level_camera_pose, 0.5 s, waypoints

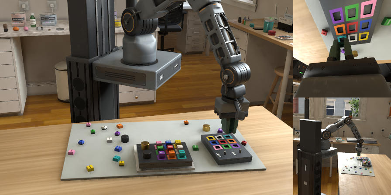R 278 530 1022, 0 100 0, -98 0 -20, 14. Base. Camera 1392, 0 38 92, 100 -1 0
R570632505500600500402500480014 B500500500

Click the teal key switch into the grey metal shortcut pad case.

R569637505500600500402500479000 B501500499
